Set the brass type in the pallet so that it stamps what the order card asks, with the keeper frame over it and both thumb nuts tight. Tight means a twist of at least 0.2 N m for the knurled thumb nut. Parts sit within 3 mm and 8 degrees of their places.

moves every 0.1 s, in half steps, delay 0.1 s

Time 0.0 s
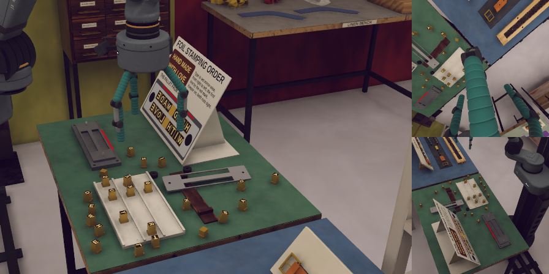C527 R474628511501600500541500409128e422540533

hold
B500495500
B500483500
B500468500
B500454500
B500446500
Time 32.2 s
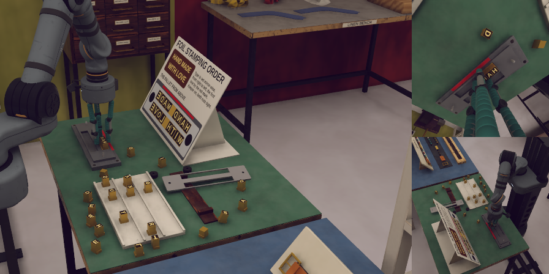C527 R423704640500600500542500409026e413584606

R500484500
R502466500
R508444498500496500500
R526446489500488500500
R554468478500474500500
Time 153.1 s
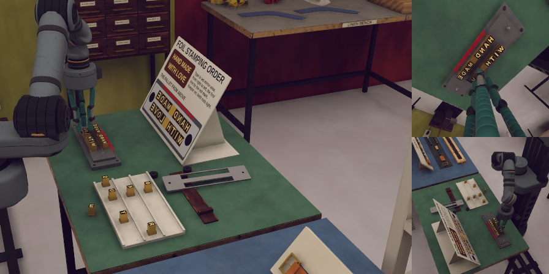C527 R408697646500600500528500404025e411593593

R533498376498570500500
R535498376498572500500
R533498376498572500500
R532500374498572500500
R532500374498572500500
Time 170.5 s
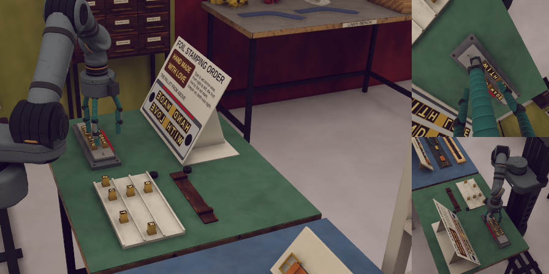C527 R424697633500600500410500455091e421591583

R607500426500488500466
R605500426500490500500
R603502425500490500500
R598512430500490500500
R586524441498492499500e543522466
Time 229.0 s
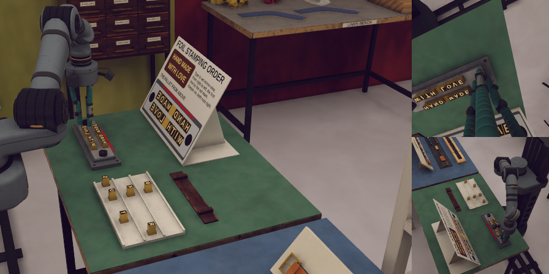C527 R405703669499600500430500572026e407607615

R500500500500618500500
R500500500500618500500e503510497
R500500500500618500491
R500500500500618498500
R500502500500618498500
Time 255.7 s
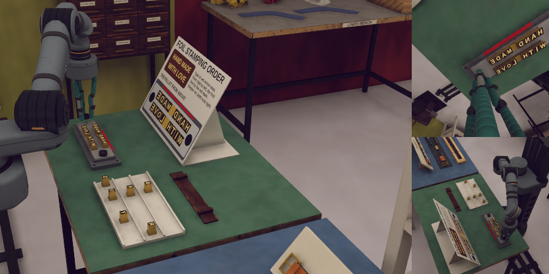C527 R404698669500600500564500423023e407607613

R500500500498392500500
R500500500500392502500
R500500500500392502500
R500502498500392500500
R500504500500390500500
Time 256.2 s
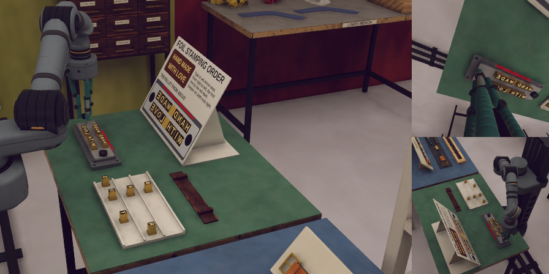C527 R404698669499600500599501514023e407606613

R500504500498392500500
R500502500498392500500
R500502500500390500500
R500504500500390502500e502504500
R500504500500392502500
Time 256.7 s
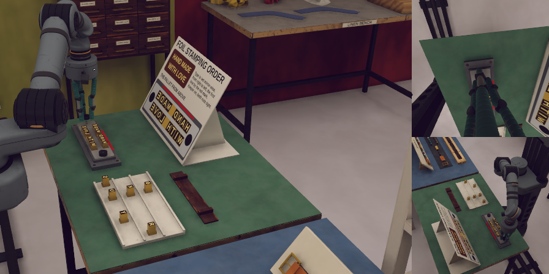C527 R404698669500600500540500592023e407605614

R500504500500392500500
R500504500500392500500
R498504500500392500500
R500504500500398500500
R502504500500436500500
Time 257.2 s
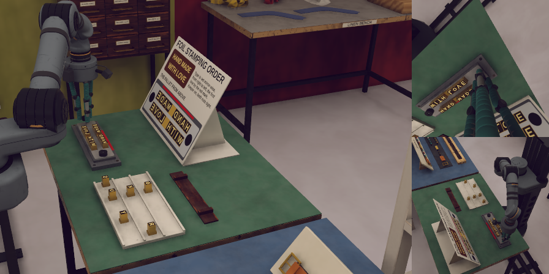C527 R404700669500600500443500582023e407605615

R500502500500476500500
hold
hold
R500502500
R500504500
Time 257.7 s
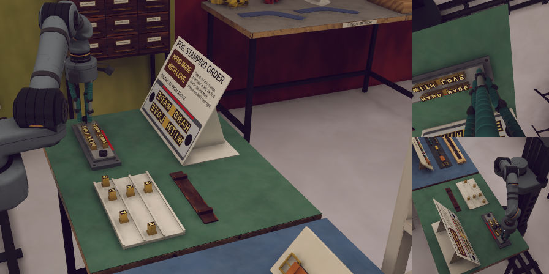C527 R404700669500600500422500562023e406604615

R500506500
R500506500
R500506500
R500506500
R500506500
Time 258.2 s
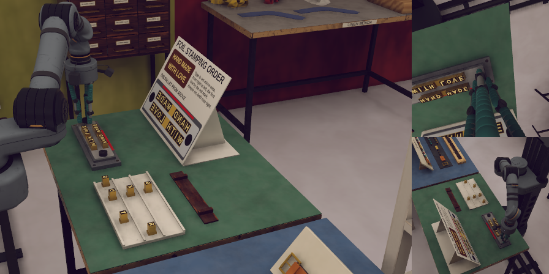C527 R404701669500600500422500562023e406605615

R500504500
R500504500
hold
R500502500
hold
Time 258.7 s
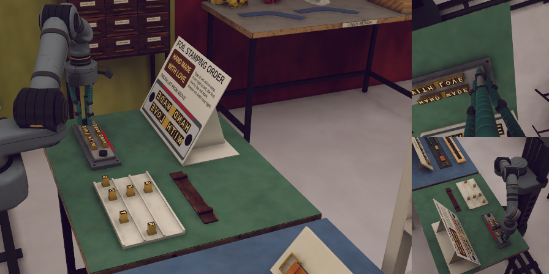C527 R404703669500600500422500562023e406606615

hold
R500500500500548500500
R500500500500596500500e503506495
R500500500500614500500
R500500500500614500500
R500500500500614500500
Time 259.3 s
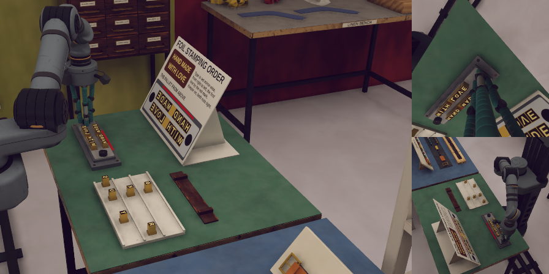C527 R404703669500600500467500595023e407607615

R500500500500616500500
R500500500500616500500e503512497
R500500500500616500500
R500500500500616500500
R500500500500616500500
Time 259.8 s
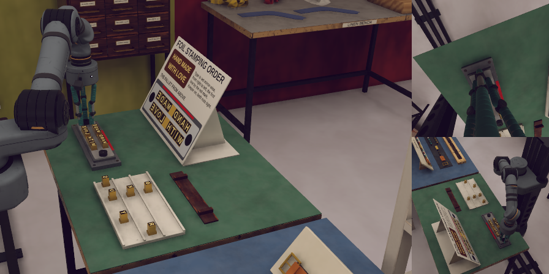C527 R404703669499600500575500566023e407608614

R500502498500616498500
R500500498500616498500
R500500498500616500500
R500500498500616500500
R500500498500614500500e503512495
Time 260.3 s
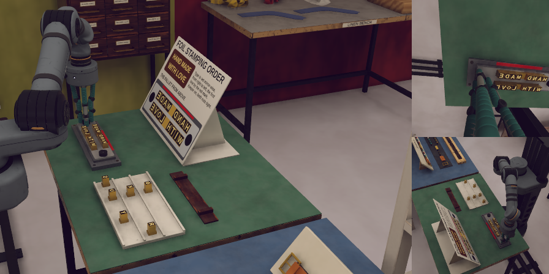C527 R405703669500600500593500464023e407609614

R498500499500614500500
R500500498500616500500
R498500499500616500500
R498500500500616500500
R498500499500616500500
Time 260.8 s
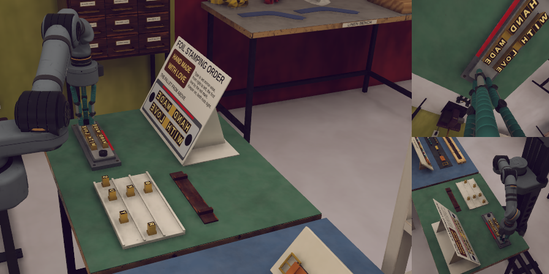C527 R405703669500600500523500403023e408611613

R498500499500616500500
R500500498500616500500e503516495
R500500500500616500500
R498500500500616500500
R500500500500616500500
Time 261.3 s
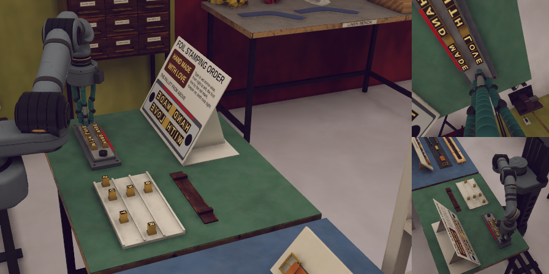C527 R405703669499600500424500435023e408614612

R500500500500608498500
R500500500500568500500
R500500500500524500500
hold
R500500500
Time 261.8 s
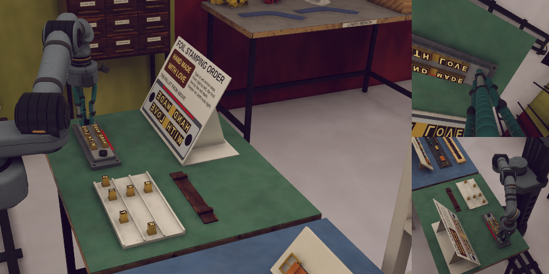C527 R404703669499600500400499503023e408615612

hold
R500498500
R500496500
R500496500500502500500
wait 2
R500496500
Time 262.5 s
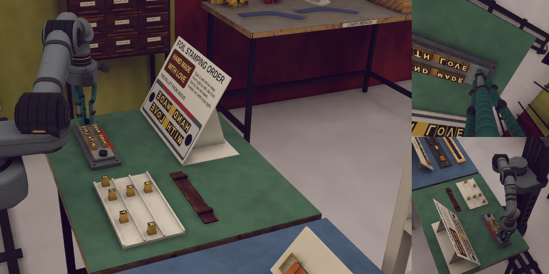C527 R404702669500600500400500503023e408615612

R500494500
R500492500
R500492500
hold
hold
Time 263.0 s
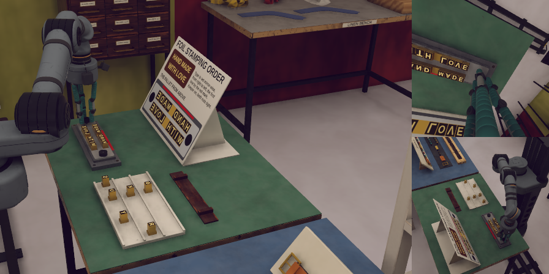C527 R404701669500600501400500503023e408614612

R500500500
hold
R500498500500492500500
R500490500500452500500
R500482500500408500500
R498478500498388500500
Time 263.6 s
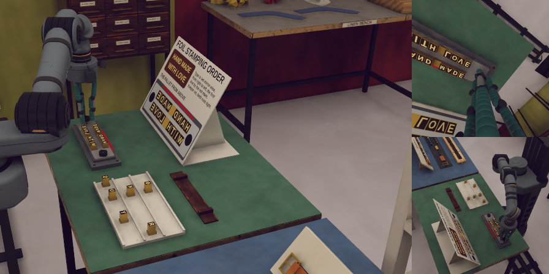C527 R404699669500600500402500479023e408613612

R500478500498384500500
R500480502500384500500e498486500
R500482500500384500500e497486497
R500482500500386502500e500486500
R500484500499386502500e500484502
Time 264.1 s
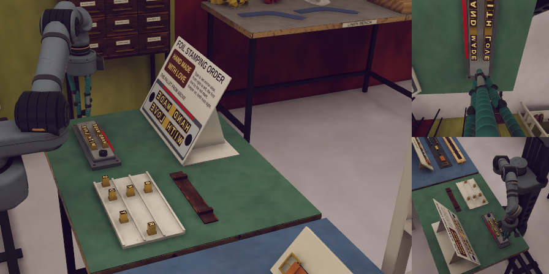C527 R404694669500600500473500404023e407608612

R500486500498384500500e498488500
R500490500500382500500
R500492500500384502500
R500494500500384502500
R500496500500384500500
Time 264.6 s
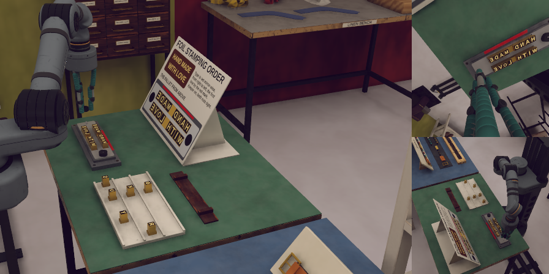C527 R404691669500600500564500423023e407604612

R500500500500384500500
R500502502500384500500
R500504500498386500500
R500506500498386500500e499504502
R500510500500384500500
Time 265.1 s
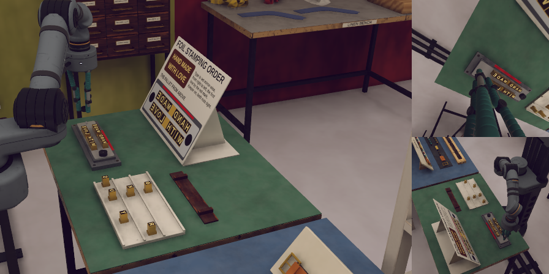C527 R404691669500600500598500521023e407602613

R500512498500384500500
R500512500500384502500
R498516500500384502500
R500518500500384500500
R502520500500384500500
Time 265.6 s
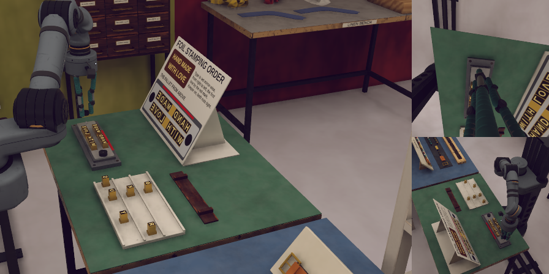C527 R404695669499600500517500599023e407603613

R500520500500384500500e501514504
R498520500500384500500
R500518500500392500500
R500512500500432502500
R500504500500476500500
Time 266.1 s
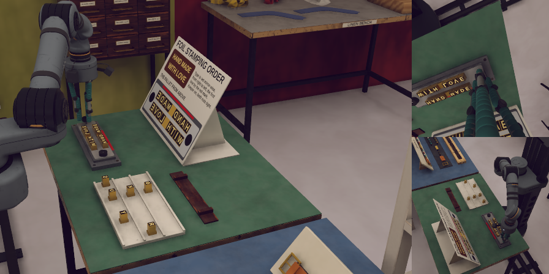C527 R404700669500600500424500566023e407605615

R502500500500496500500
hold
R500500500
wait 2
R500502500502500500500
R500506500
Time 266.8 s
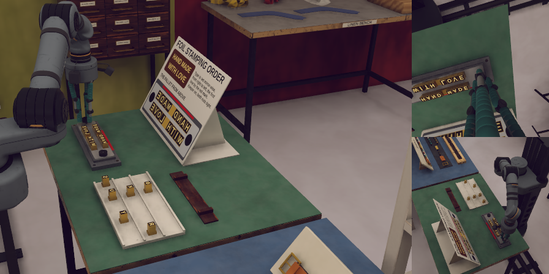C527 R404700669500600500422500562023e407605615

R500506498
R500506500
R500506500500506500500
R500504500500548500500
R500502500500592500500
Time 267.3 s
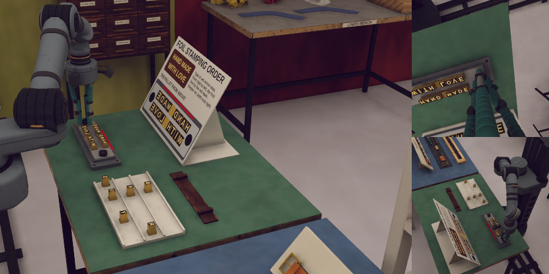C527 R404702669500600501425499567023e407606615

R500502500500612500500
R500502500500614500500
R500500500500616500500
R500500500500616500500e501508498
R500500500500616500500
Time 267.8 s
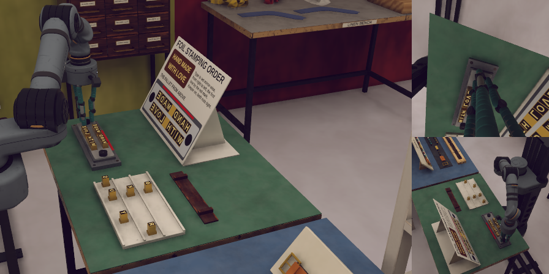C527 R404702669500600501521499598023e407606615

R500502500500616500500
R500500500500616500500
R500500498500616500500e502510500
R500500498500616500500
R500502498500616502500
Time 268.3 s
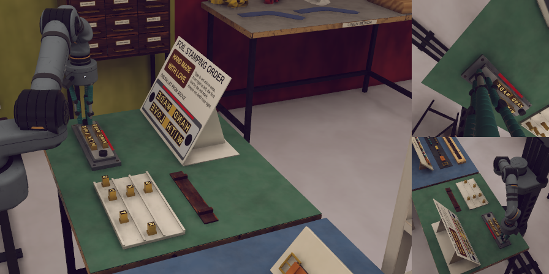C527 R404702669500600500593500538023e407608614

R500502498500616502500
R498502499500618500500
R498500499500616500500
R498500499500614500500e501514498
R498500499500616500500
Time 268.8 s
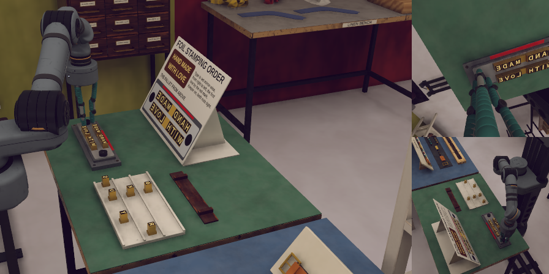C527 R405702669500600501569500428023e407609614

R498502499500616500500
R498502499500616500500
R498502499500616500500
R498502499500616500500
R498502499500616500500
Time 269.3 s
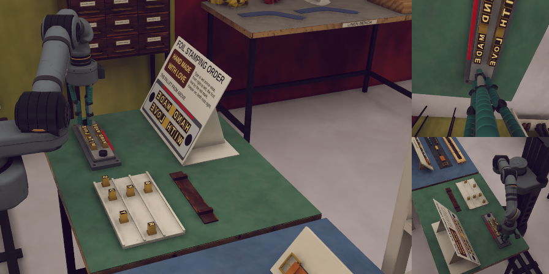C527 R405703669500600500468500405023e408612613

R498502500500618500500
R498502500500618500500e501516498
R500502500500616500500
R500504500500608500500
R500504500500568500500
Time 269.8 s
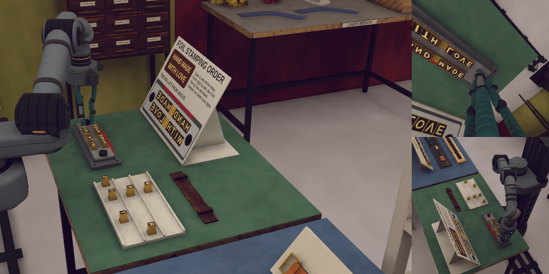C527 R404703669500600500403500474023e408615612

R500504500500524500500
hold
hold
R500502500500500498514
R500500500500498498509
R500500500500490500500
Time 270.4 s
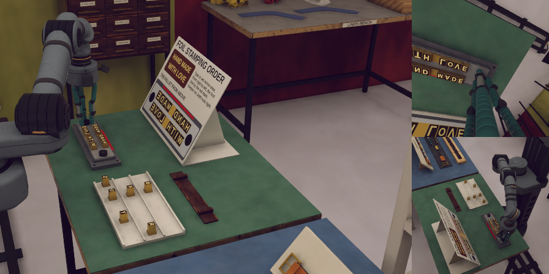C527 R404703669500600500400500505024e408615612

R500498502502474500500
R502500501500440500500
R500500500500408500500
R500500500500408500500
R500500500500424500500
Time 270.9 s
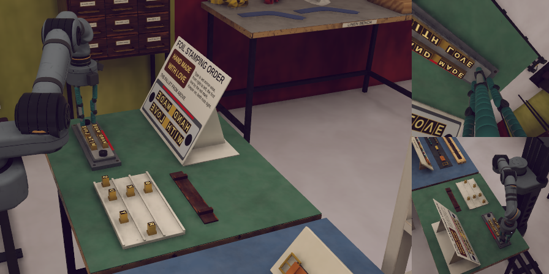C527 R404703669500600500407500463032e408614612

R500500500500432500500
R500500500500432500500
R500500500500432500500
R500500500498432500500e500500500
R500500502498432500500
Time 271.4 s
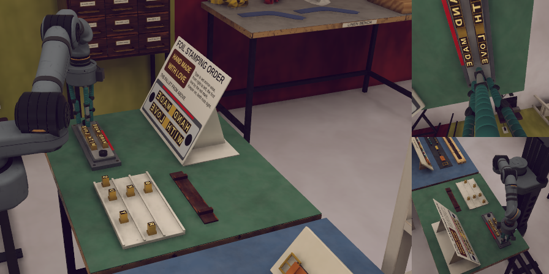C527 R404703669500600501451501413032e407612613

R500500502498430500503
R497500505494414500500
R496502507487404499505
R495504512481426497500
R495506514478460495500
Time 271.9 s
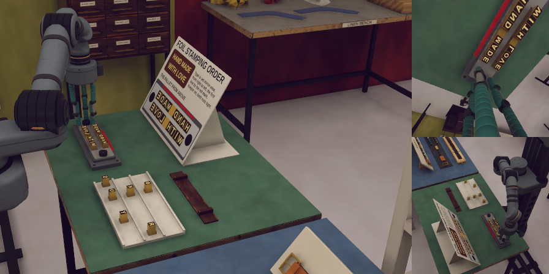C527 R404703669501600497515497401036e406612617

R494504510484484494500
R497502505491496496491
hold
R502500500500500498500
hold
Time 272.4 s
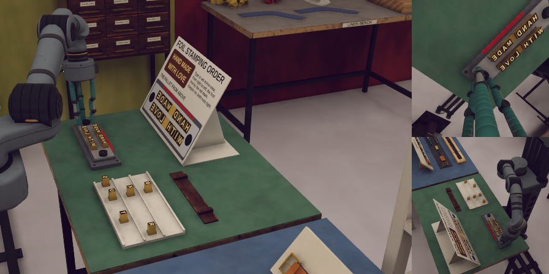C527 R403703672507599484541483410036e401616627

R498500500500500500494
hold
R498498500
R498496500500500500505
R498494500
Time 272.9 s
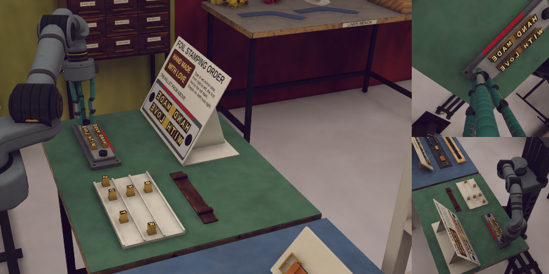C527 R403703672507598484541483410029e401616627

hold
hold
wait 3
R498492500
R498486500
R498484500
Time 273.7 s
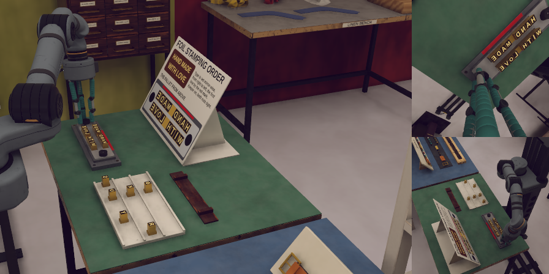C527 R403703672507598484541483410029e401615627

R498484500
R504486501504500501500
R511488501511500503500
R519494501523500511500
R527498501535500518500e560478417
